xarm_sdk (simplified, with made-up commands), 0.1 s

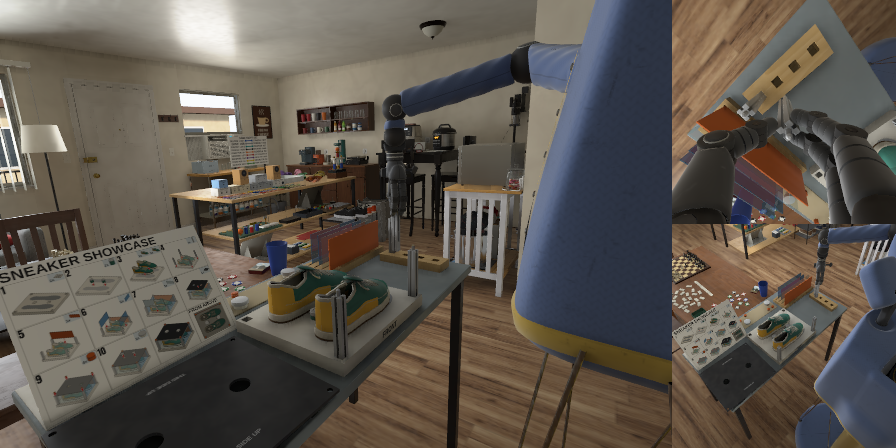R 743 -525 214, -1 1 -100, -73 69 2, 14, tips 0 -19 176, 15 17 178, -15 17 178. Base. Camera 55 610 476, 64 -74 -23, -76 -65 -4
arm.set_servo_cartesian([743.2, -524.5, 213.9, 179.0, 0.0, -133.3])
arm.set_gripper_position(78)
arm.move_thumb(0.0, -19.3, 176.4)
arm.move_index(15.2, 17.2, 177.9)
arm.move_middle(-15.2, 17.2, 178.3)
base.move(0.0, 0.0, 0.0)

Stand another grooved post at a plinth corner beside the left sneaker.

arm.set_servo_cartesian([757.9, -475.0, 222.1, 178.9, 0.1, -132.8])
arm.set_gripper_position(0)
arm.move_thumb(0.0, -6.4, 170.8)
arm.move_index(15.2, 7.4, 174.2)
arm.move_middle(-15.2, 5.2, 174.2)
